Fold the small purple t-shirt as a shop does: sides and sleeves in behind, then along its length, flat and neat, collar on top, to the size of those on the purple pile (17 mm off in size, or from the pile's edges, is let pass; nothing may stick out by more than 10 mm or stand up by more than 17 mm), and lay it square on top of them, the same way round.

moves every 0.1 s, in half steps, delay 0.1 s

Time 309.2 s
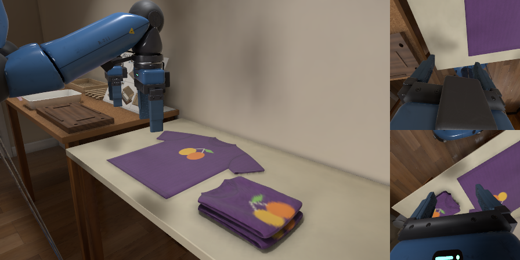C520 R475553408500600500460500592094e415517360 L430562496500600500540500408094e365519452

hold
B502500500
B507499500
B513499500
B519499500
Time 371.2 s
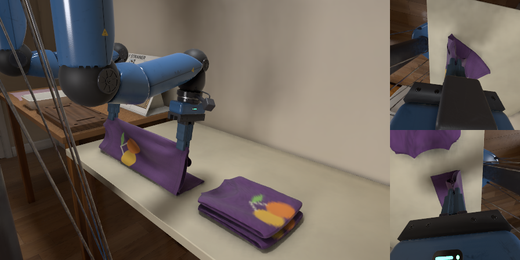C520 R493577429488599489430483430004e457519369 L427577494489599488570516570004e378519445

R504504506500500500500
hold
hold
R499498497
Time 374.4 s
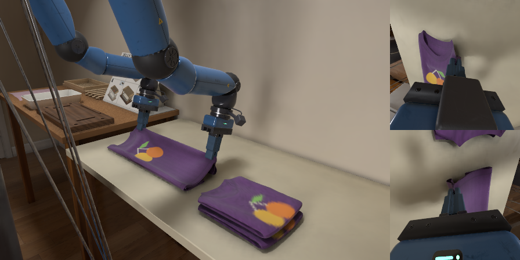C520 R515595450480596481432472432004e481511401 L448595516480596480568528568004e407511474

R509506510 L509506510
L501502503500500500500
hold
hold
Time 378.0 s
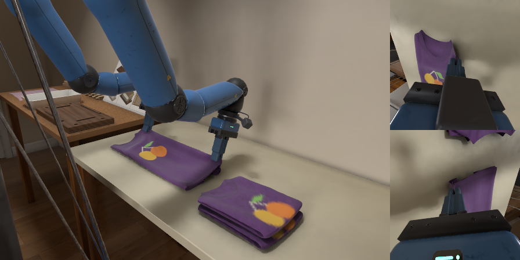C520 R519598454475593475434464434004e485537406 L453598520474593475566536566004e412537478

R510512508491500507500 L509512510493500508500
R508514507492500510500 L508514507492500510500
R507514509492500510500 L508514507490500509500
R509514510491500507500 L507514509491500507500
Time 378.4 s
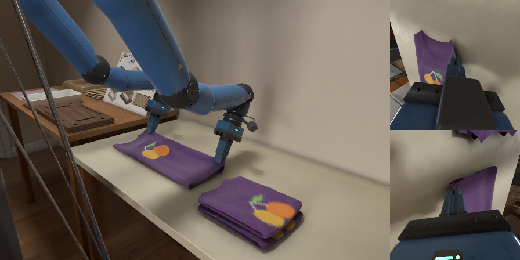C520 R521602457468589468437455437004e492530414 L455602522468589468563545563004e419530486

R507512509491500507500 L507512509493500508500
R507512509494500506500 L508512507494500506500
R505508504496500505500 L503508503494500504500
R501502498497500503500e535438540 L498502499497500503500e532442535
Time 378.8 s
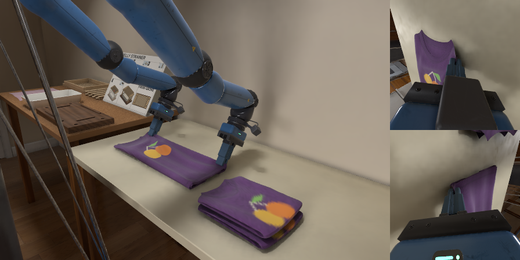C520 R523605459463585463440447440004e501518425 L457605524462585463560553560004e429518496

L499498497499500502500
R498498499500500500500
L498500499
hold
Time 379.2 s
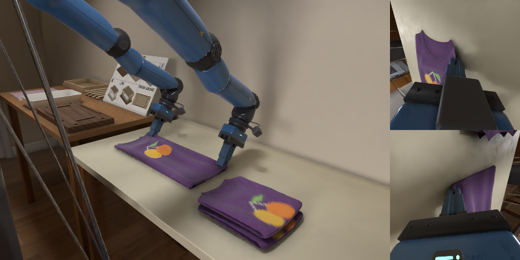C520 R523605459462584461441446441004e505511429 L457605524461584462559555559004e433510500

hold
hold
hold
hold
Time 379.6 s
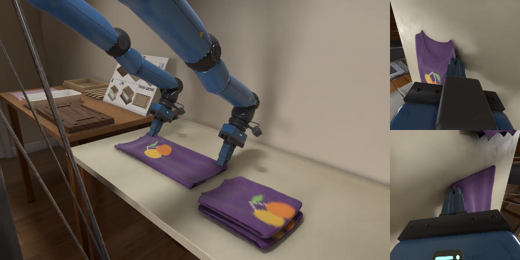C520 R523605459462584461441446441004e504511429 L457605524461584462559555559004e433510500

R501498498500500500514 L500498500500500500515
R500496500e496510494 Le498504499
R500496500e489522488 L502496501e489520490
R500496500501500498500e485530482 L502496501501500498500e481534481
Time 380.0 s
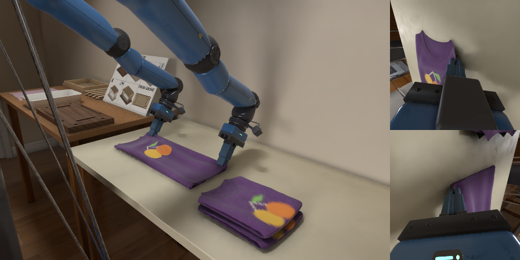C520 R523605459462584461441446441004e504512429 L457605524461584461559555559007e433510500

hold
R500496500503500499500 L500498500503500499500
R505494504506500496500 L506494506506500496500
R509492510506500494500 L507490509506500494500
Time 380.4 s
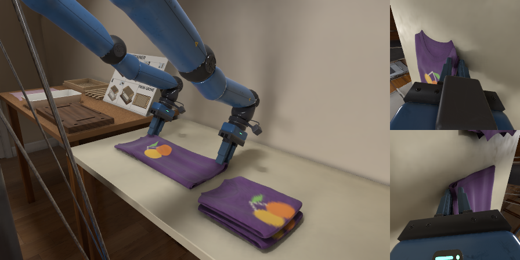C520 R524604459463585462440447440018e501517425 L457604525462585462560553560019e430516497

R512486513507500492500 L511484512507500492500
R514480513508500490500 L514480513510500491500
R514472513510500491500 L514472513510500491500
R512466513509500493500 L512468513507500492500
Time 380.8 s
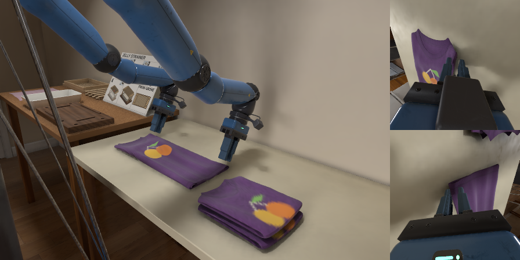C520 R526601461468589467437454437018e498523421 L460601527468589468563546563019e426522492

R508476507 L508478507504500495500
R502492501501500498500
hold
hold
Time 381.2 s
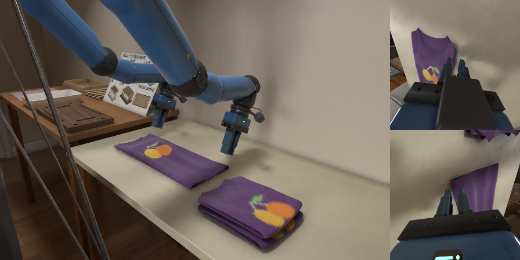C520 R528596463471591471435459435018e496525419 L462596529471591471565541564019e424525490

B500499501
R500500500 L500498500 B498494506
L500498500 B495483516
B492471527
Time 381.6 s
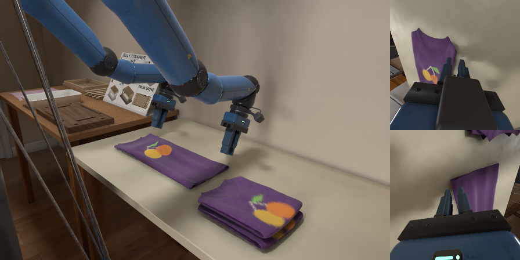C520 R528596464472591470436459435018e497525419 L461597529472591470564541565019e424525490

B489462535
B488456540
B488454542
B489456541
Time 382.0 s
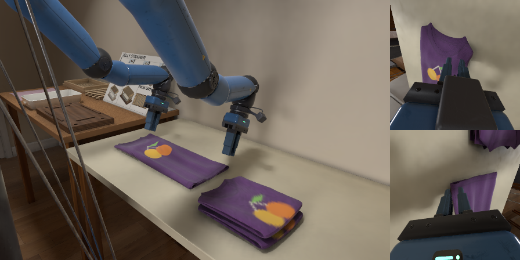C520 R529596461475591468443459429018e502525414 L456596519475591468557541571019e422525477

B490462536
B492471529
B495482518
hold
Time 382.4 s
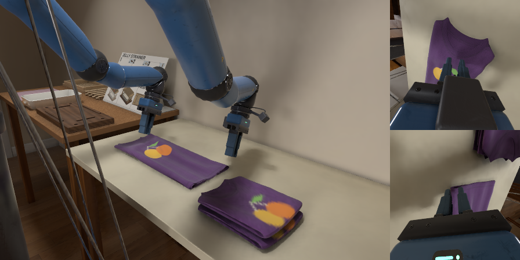C520 R531596459479591466452460422018e509525410 L451596508478591465548541577019e423525463

hold
hold
hold
hold
